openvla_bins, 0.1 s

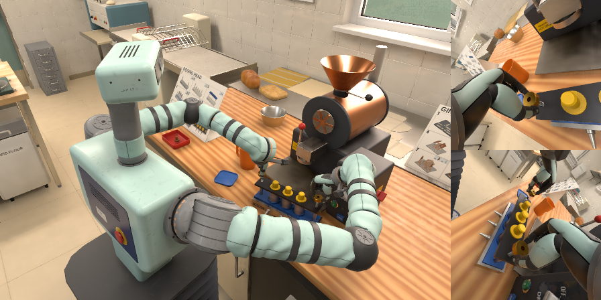R 315 160 1027, 1 82 57, -60 -45 66, 13, tips 13 22 104, 12 58 105, 6 38 53. L 136 86 1139, 2 82 57, -5 57 -82, 14, tips 12 -21 104, 12 -57 105, 6 -38 52. Base. Camera 870, -1 -82 -57

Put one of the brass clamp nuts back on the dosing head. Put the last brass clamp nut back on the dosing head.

129 129 129 128 128 128 1 128 128 128 128 128 128 128 128 128 128 131 129 128 128 128 0 128 128 128 128 128 128 128 128 128 128 128 128
